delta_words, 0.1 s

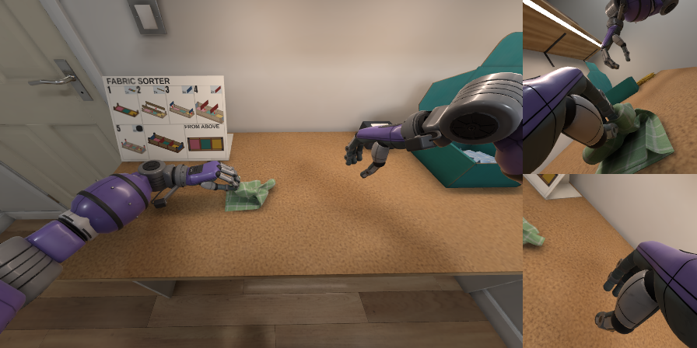R 241 300 317, -1 100 1, -34 -1 94, 32, tips 15 23 124, 21 70 125, 4 70 125, -13 71 121. L -84 413 342, 72 69 7, -69 72 -7, 0, tips 15 -44 122, 21 -57 125, 4 -56 124, -12 -54 122. Base. Head 0 46. Camera 463, 0 72 70, 100 0 0

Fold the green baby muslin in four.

R right 0 close 1t500500500m500500500r500500500 L left 4 down 6 near 1 tipright 2t501494498i499507498m500500500r500501500 E500501
